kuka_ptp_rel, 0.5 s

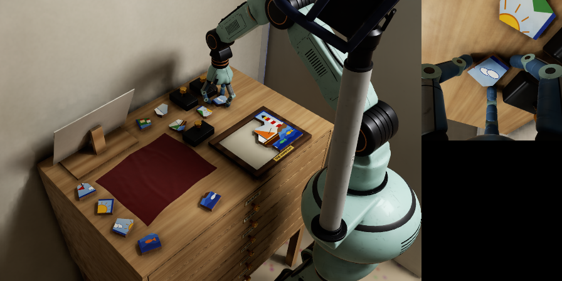R joints 4 43 87 1 46 -5, 561 -41 18, -1 0 -100, 100 1 -1, 63, tips 0 -40 146, 34 19 147, -34 20 146. Torso joints 314. Base. Camera -338 895 1027, 52 -51 -69, -70 -71 0

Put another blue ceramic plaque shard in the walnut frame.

GRIP(34.1)
SET_thumb({thumb_x 0.0, thumb_y 12.0, thumb_z -1.0})
SET_index({index_x -11.9, index_y -6.4, index_z -2.0})
SET_middle({middle_x 11.3, middle_y -7.0, middle_z -1.9})
